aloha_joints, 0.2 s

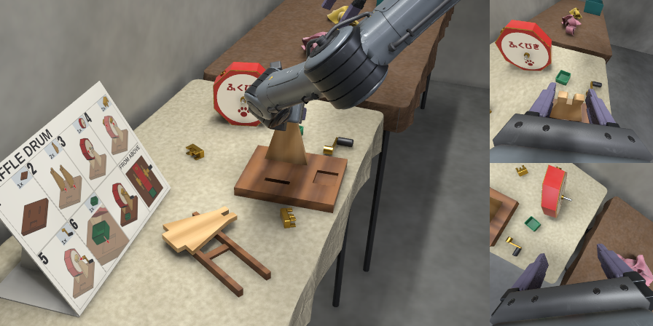R joints -52 20 48 141 -70 -39 -136, 223 -427 289, 46 -7 -88, 34 -91 24, 94. L joints 50 22 -99 79 -24 20 -148, 349 -103 161, -22 -84 -50, -97 25 0, 58. Torso joints 603. Base. Camera 391 1131 814, 4 -84 -54, -100 -5 0
[0.864, 0.379, -1.729, 1.373, -0.418, 0.345, -2.585, 0.62, -0.908, 0.355, 0.837, 2.469, -1.227, -0.687, -2.367, 1.00, 0.603, 0.000, 0.000, 0.000]

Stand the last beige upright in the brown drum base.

[0.883, 0.422, -1.724, 1.416, -0.433, 0.343, -2.571, 0.62, -0.907, 0.354, 0.834, 2.470, -1.226, -0.689, -2.367, 1.00, 0.604, 0.000, 0.000, 0.000]
